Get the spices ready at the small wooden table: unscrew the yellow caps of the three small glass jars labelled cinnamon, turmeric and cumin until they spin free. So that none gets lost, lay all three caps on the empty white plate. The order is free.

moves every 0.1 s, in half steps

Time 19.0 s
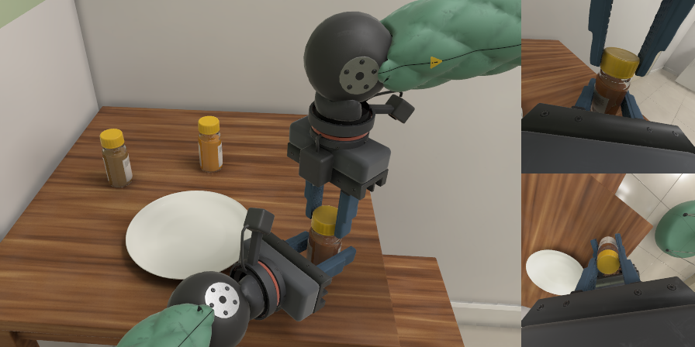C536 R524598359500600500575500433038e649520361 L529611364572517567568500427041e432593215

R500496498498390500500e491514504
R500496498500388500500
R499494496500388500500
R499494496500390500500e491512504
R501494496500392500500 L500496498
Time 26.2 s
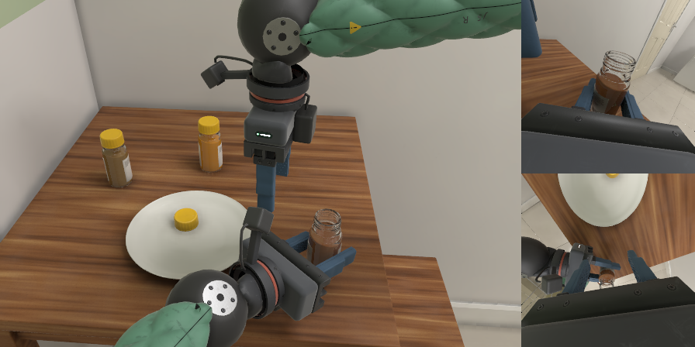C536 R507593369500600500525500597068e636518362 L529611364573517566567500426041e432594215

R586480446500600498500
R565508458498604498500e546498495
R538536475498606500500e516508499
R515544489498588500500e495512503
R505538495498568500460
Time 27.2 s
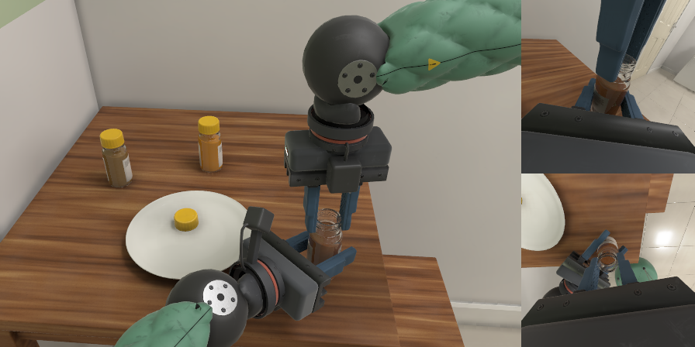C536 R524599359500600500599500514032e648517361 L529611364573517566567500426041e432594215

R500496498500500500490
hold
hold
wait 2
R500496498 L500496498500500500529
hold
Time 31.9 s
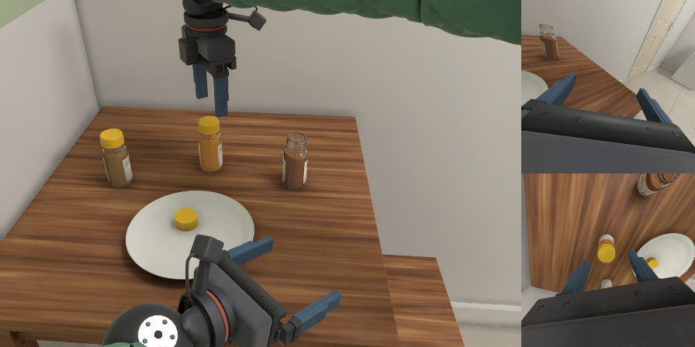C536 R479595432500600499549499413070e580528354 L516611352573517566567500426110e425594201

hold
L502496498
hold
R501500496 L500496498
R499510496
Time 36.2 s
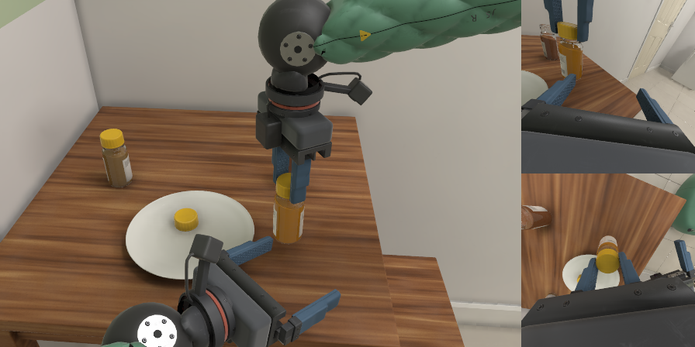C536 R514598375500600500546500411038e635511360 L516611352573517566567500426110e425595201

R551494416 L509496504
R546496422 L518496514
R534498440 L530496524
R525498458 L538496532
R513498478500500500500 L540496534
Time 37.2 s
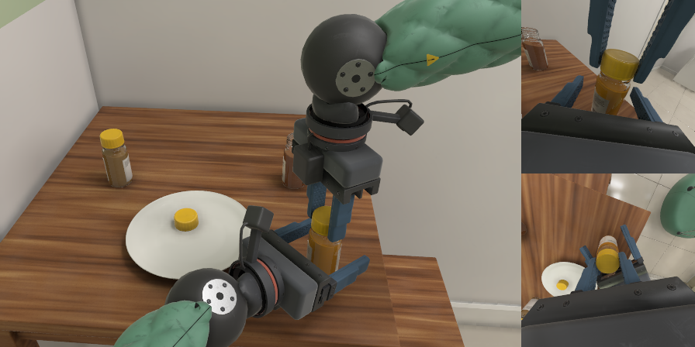C536 R523598359500600500546500411038e646510359 L529611364573517566567500426085e432594215

hold
L499496496500500500460
L501496496500500500460
L500496498500500500460
L500496498500500500460
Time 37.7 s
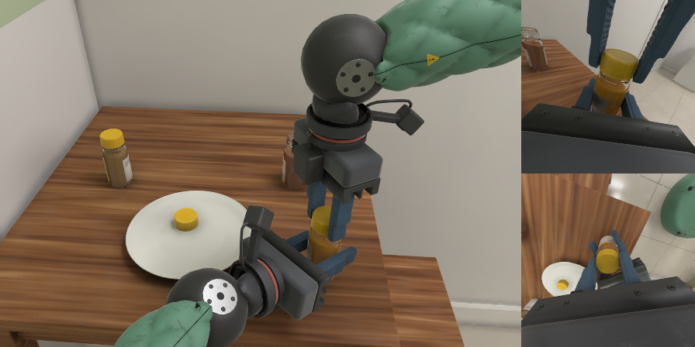C536 R523598359500600500546500411038e646510359 L530611364573517566567500426041e432594215

L498496498500500500460
hold
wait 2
R501496496500476500500e485506503
R501494496500450500500
R503494495500420500500
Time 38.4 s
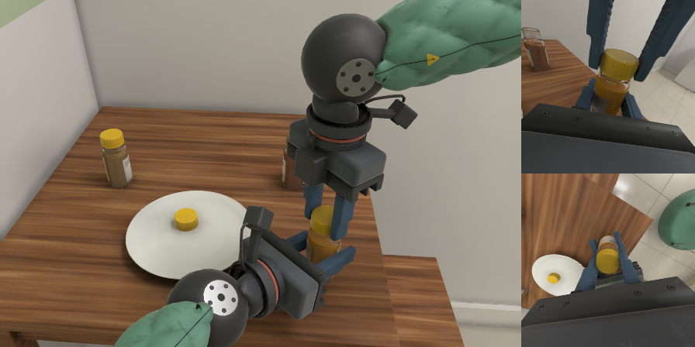C536 R523598359499600500565501424038e646510359 L529611364572517567568500427041e432593215

R503496495500396498500e493520507
R503496496500384498500 L500498498500502500500
R503494496500384498500e491518506 L500496498
R503494496500388498500
R503496496500390498500e491518506
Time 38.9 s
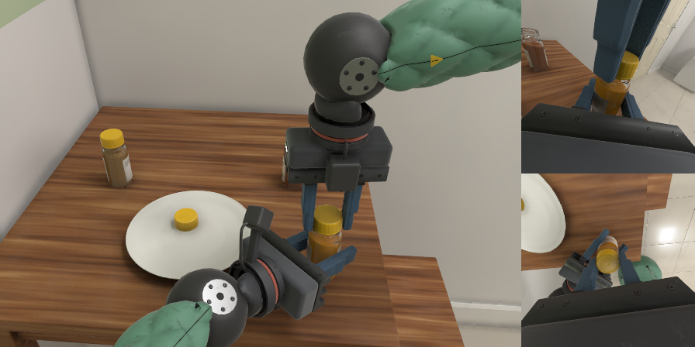C536 R524598359499600500600501508038e648515360 L529610364573517566567500426041e432594215

R503496496500390498500
R502496498500392498500e491518506 L500496498500500502500
R504496499500390498500
R502496498502392498500e491512504
R502496498502392498500
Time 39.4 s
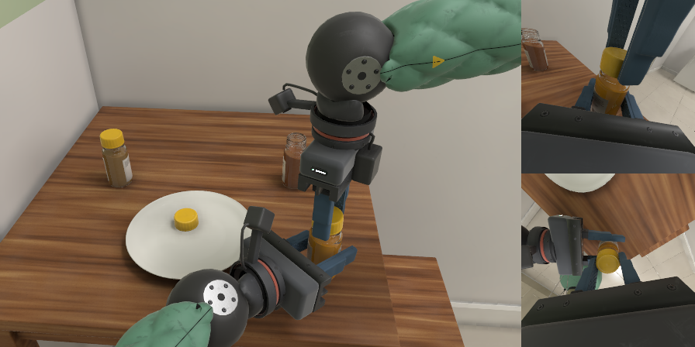C536 R524598359499600499547501589038e649518361 L530611364573517566567500426041e432594215

R500496498502390498500e487516506
R500496500502392498500
R500496500502390498500e489510504
R500496500502392500500
R500494500502390500500e489512504
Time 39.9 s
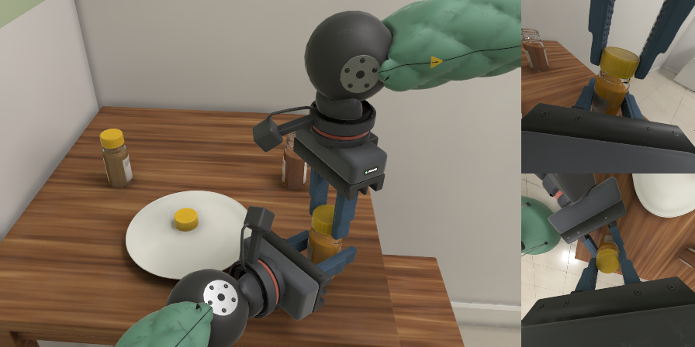C536 R524598359500600499442501581038e649521361 L530611364573517566567501426041e432594215

R500494500502390500500
R498496500502390500500e489512504
R498496500502392500500
R498494498502390500500
R498494498502392500500e489512504
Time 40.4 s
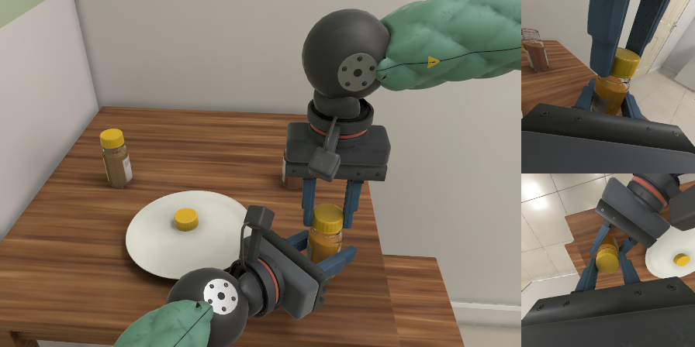C536 R524598360500600500400500494038e649524362 L529611364573517566567501426041e432593215

R498496498502390500500
R498496498502392500500e489512504
R499496496502394500500
R499494496500394500500e489512504
R499494496500410500500
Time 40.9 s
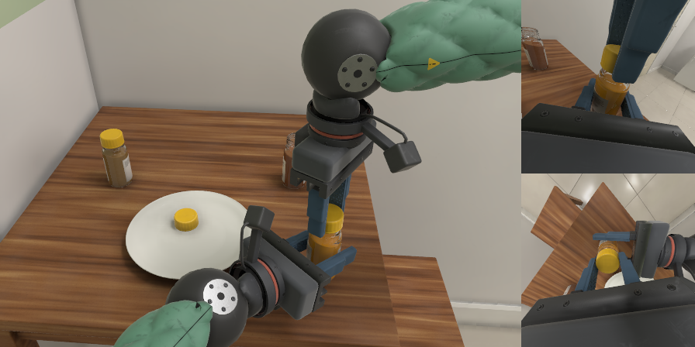C536 R524597359500600500442500418038e649526362 L529611364573518566567500426041e432593215

R499492496500436500500
R501490496500466500500
R500486498
hold
hold
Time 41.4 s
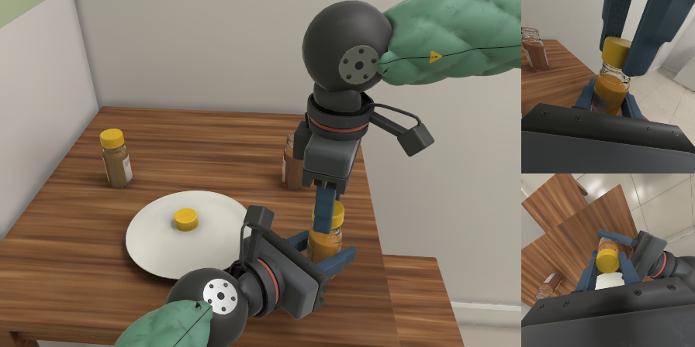C536 R523595359500600500470500405038e649526362 L529611364573517566567500426041e432593215

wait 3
R499498496
hold
hold
R500496498
hold
R500494498
R498482498e485496501
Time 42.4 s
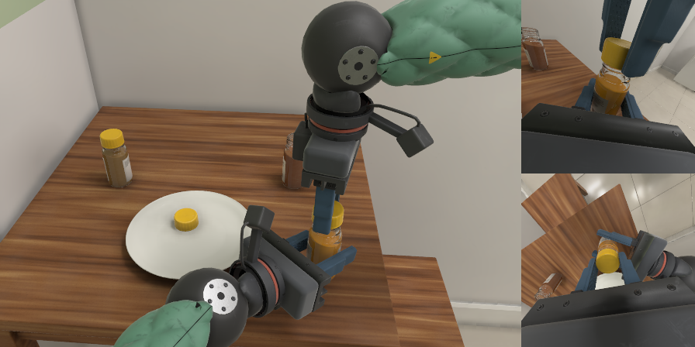C536 R523595359500600500469500405038e649527363 L529611364573517566567500426041e432593215

R494472499500502500500e480488500
R470474506500518500500
R442488515500536500500
R412508523500558500500 L498496498
R392526531502576500500e381504505
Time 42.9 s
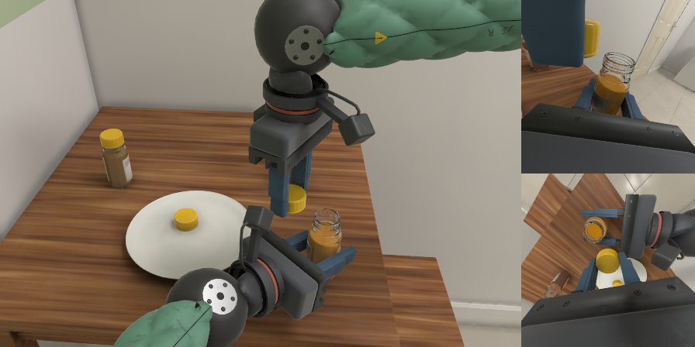C536 R509593364500600499441500420038e638524363 L529611364573517566567500426041e432593215

R385536534502584500500e369510501
R381538533502588500500e362516495
R383540534502588502500e365522490
R387548533502588502500
R409570527502588502500
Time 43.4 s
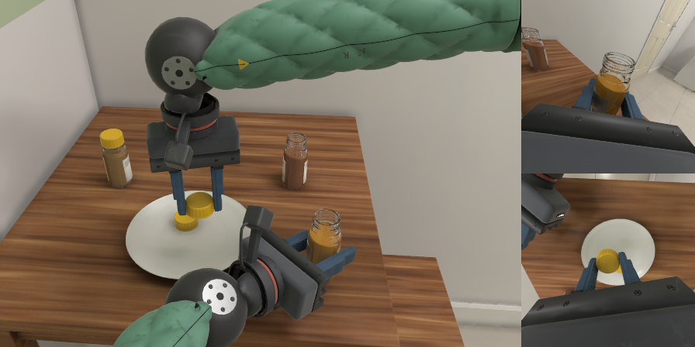C536 R479606373500600499401500487038e606526361 L529611364573517566567500426041e432593215

R431588519504588501500 L502496498
R461586511504586501500
R483572503502582502500e454542493
R498550502502568502500e473528495
R500532498502550500500
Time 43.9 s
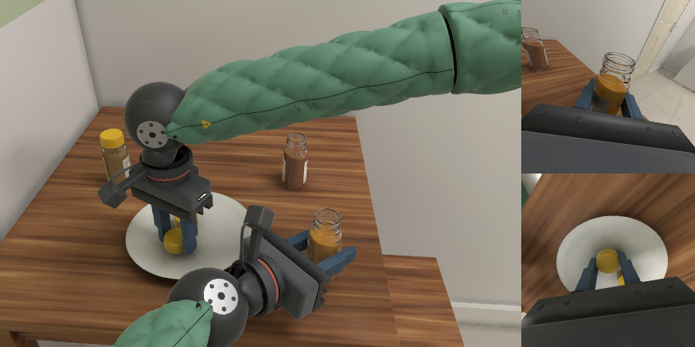C536 R471625376500600501416500555038e593534359 L530611364573517566567500426041e432593216

R498514498500526500500
L499496496
hold
R501496496
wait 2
R500496498500500500517
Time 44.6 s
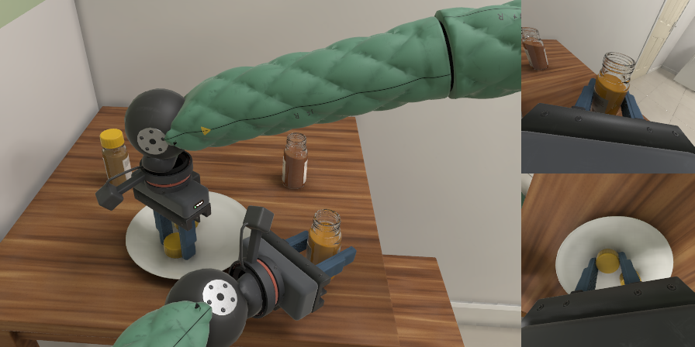C536 R471627376500600500421500561038e592535359 L529611364573517566567500426041e432593215

hold
hold
hold
R501490496
R503476496
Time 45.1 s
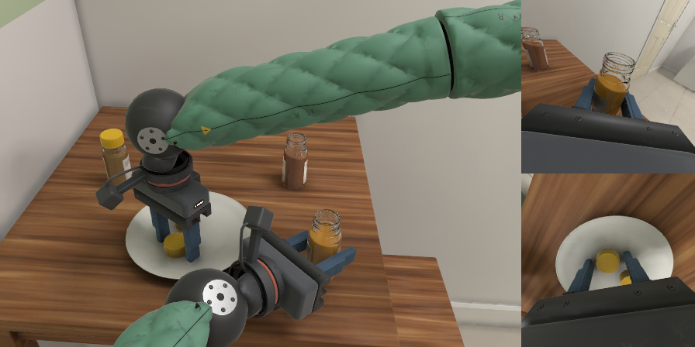C536 R471627376500600500421500561055e592535359 L529611364573517566567500426041e432593215

R507456495
R513434494
R526420491500512500513 Le509510506
R542410484500534500500
R562412478500560500500
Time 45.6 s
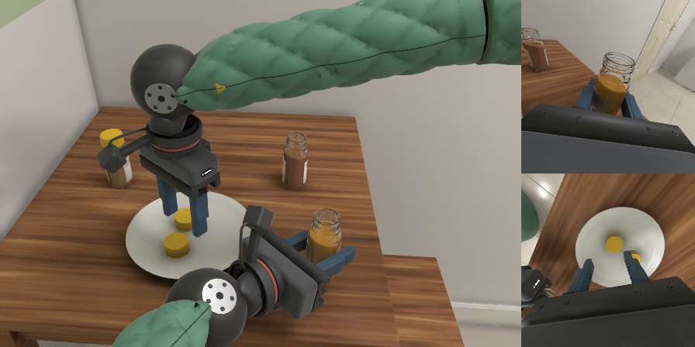C536 R477610374500600500428500569063e601526360 L529610364573517566567500426041e432592215

R579426473500584500500e567452503 L502498498
R591442471500598500500
R594454468498600498500
R598460467498602498500
R598460467498602500500e580470496
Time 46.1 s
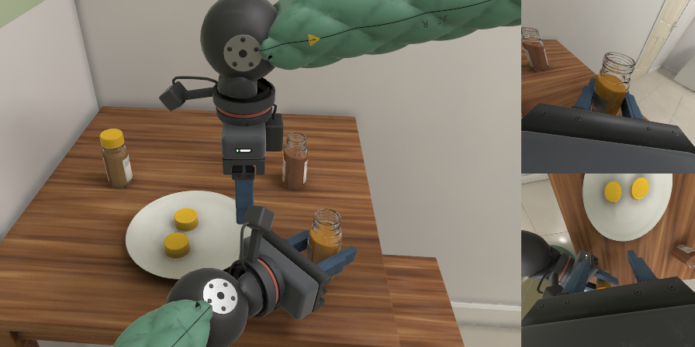C536 R500595366500600500505500600068e625513361 L530611364573517566567500426041e432592216

R598464467500602500500 L499496496
R596472466500604498500
R585490470498606498500e565490492
R555518480498606500500e531498496
R529540489498602500500e504504501
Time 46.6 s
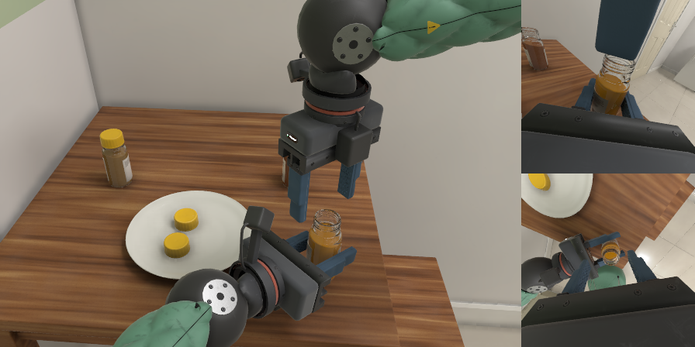C536 R523592359499600500585500552068e646507358 L529611364573518566567500426041e432593215

R507542493498580498500
R501526496500556498460
R500510498500528500460
R502500498500508500460
R503496496500500500460
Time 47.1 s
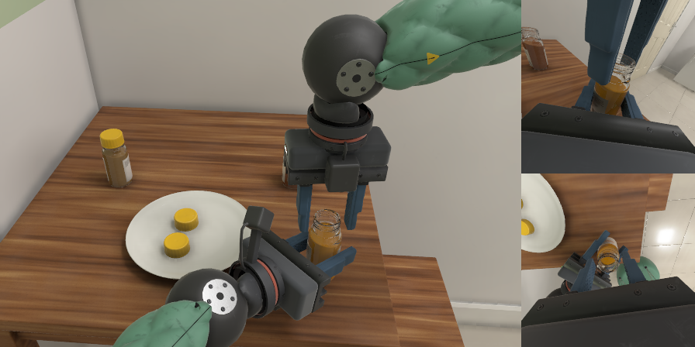C536 R524599359500600500599500511038e646508358 L529611364573517566567500426041e432593215

R501496496500500500462 L500496498
hold
hold
hold
hold
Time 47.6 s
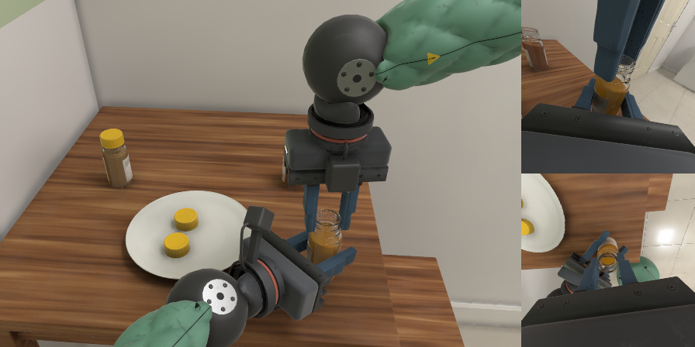C536 R524599359500600500599500511032e646508358 L529611364573517566567500426041e432593215

hold
hold
hold
L500496498500500500529
hold
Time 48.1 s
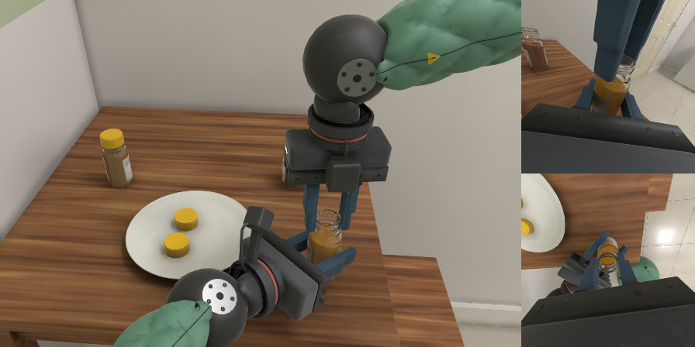C536 R524599359500600500599500511032e646508358 L529611364573517566567500426041e432593215

hold
R498496498
hold
hold
L497496495500500500540
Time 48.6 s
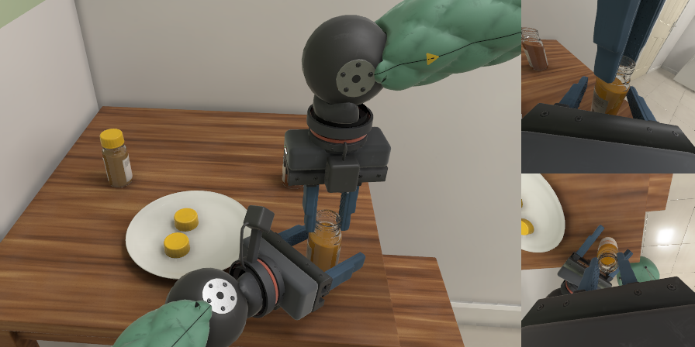C536 R524599359500600499599500511032e646508358 L529611364573517566567500426070e432593215

L488496487
L480496478
L469496469
R498496502 L462496464
R489496514 L457496461
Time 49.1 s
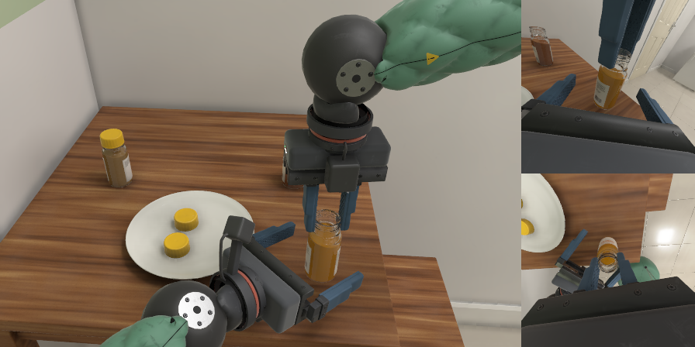C536 R524599359500600500599500511032e646508358 L523611359573518566567500426110e428594208

R477496534 L463496462
R463496554 L471498472
R453496572502500500500e437510508 L482498480
R447496581e429510506
R444494587e421518507
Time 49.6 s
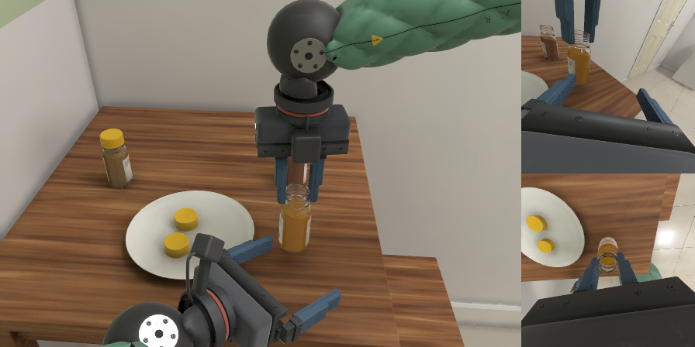C536 R515599373500600499599500511032e635509360 L517611352573518566567500426110e425595201

R444494589e417524506
R441494590e411526505
R442494586e408528502
R442496586 L499496496
R442494588
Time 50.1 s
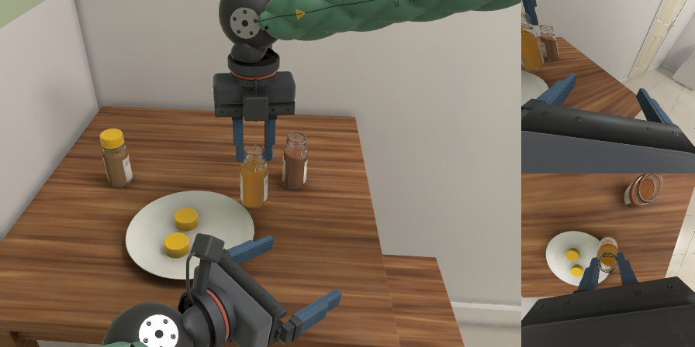C536 R498599400500600499599500511032e616514360 L517611352573517566567500426110e425595201

R442494588
R443496591
R444496587
R442496586
R451504574 L500496498
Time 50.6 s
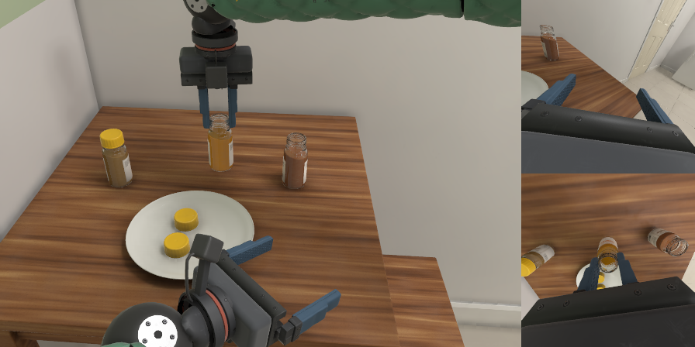C536 R482599424500600499599500511032e590525357 L516611352573517566567500426110e425595200

R465522552
R482536529
R494534511
R500522502502500500523
hold
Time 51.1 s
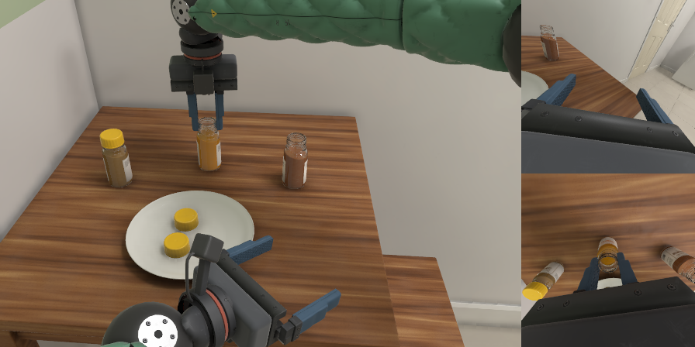C536 R477607433500600500599500511039e577534353 L516611352573518566567500426110e425595201

R501498496 L500496498
hold
hold
hold
R503496495
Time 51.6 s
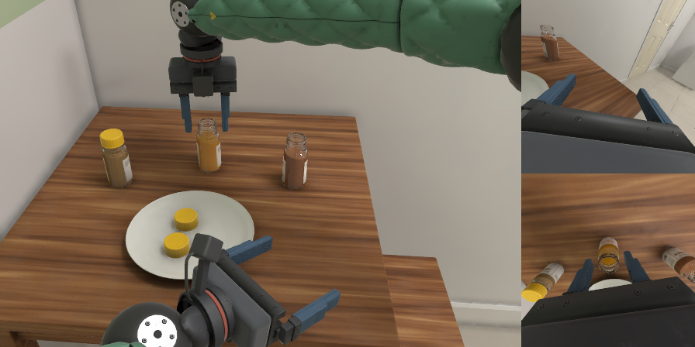C536 R477608433500600500599500511055e576535353 L516611352573517566567500426110e425595201

hold
hold
L501496496
hold
hold
R501480496500500500515
